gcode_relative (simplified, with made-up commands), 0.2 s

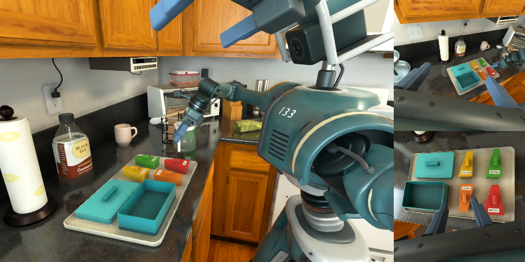R 429 -164 1109, 51 18 -84, 19 -98 -9, 46. L 302 277 1428, 75 -52 -42, -61 -79 -11, 110. Base. Camera 265 574 1398, 12 -94 -33, -99 -13 2

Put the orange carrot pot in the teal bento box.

T1 G91 G1 X5.6 Y8.7 Z-40.5 A-3.0 B2.2 C-7.7 S42.0
